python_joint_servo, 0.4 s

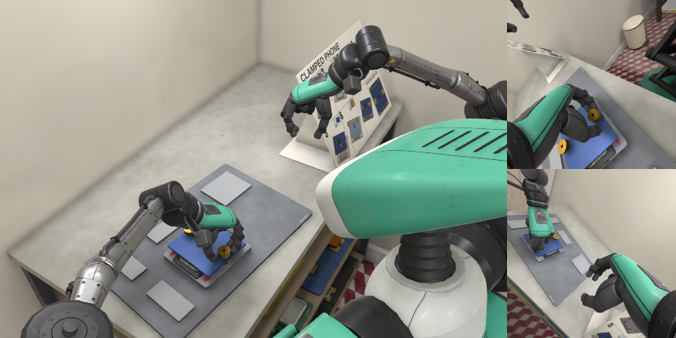R joints 124 64 -73 117 -81 82 -154, 468 -160 251, 1 0 -100, 84 54 1, 34, tips 15 22 124, 24 71 125, 6 72 125, -10 41 66, -21 39 60. L joints 135 50 -121 111 135 -52 -52, 458 83 62, -1 1 -100, 6 100 1, 32, tips 15 -23 125, 24 -70 125, 6 -71 125, -10 -40 65, -21 -39 58. Torso joints 152. Base. Camera -58 425 795, 59 -49 -64, -65 -76 -1
right.servo_j([2.170, 1.110, -1.273, 2.047, -1.414, 1.437, -2.693])
right.gripper.move(0.034)
right.move_thumb(0.015, 0.022, 0.124)
right.move_index(0.024, 0.071, 0.125)
right.move_middle(0.006, 0.072, 0.125)
right.move_ring(-0.010, 0.041, 0.066)
right.move_little(-0.021, 0.039, 0.060)
left.servo_j([2.350, 0.867, -2.105, 1.931, 2.352, -0.906, -0.910])
left.gripper.move(0.032)
left.move_thumb(0.015, -0.023, 0.125)
left.move_index(0.024, -0.070, 0.125)
left.move_middle(0.006, -0.071, 0.125)
left.move_ring(-0.010, -0.040, 0.065)
left.move_little(-0.021, -0.039, 0.058)
torso.move(0.152)
base.move(0.000, 0.000, 0.000)

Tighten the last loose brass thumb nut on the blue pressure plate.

right.servo_j([2.170, 1.111, -1.272, 2.046, -1.414, 1.438, -2.694])
left.servo_j([2.755, 0.793, -2.486, 2.212, 1.907, -0.482, 0.145])
left.gripper.move(0.023)
left.move_thumb(0.015, -0.029, 0.124)
left.move_index(0.023, -0.065, 0.125)
left.move_middle(0.006, -0.066, 0.125)
left.move_little(-0.021, -0.039, 0.060)
